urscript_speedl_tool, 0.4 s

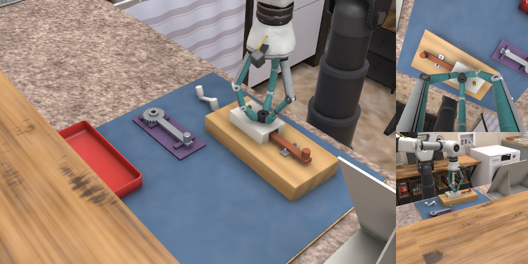R 121 544 696, -1 100 0, -60 0 80, 18, tips 0 -15 198, 13 8 199, -14 8 199. Camera 636, -1 64 76, 100 1 0

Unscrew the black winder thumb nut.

speedl(in_tool([0.000, 0.000, 0.000, 0.00, 0.00, 0.45]), a=5)
rq_move(247)
set_thumb([0.000, -0.031, 0.010])
set_index([0.044, 0.021, 0.016])
set_middle([-0.045, 0.024, 0.017])
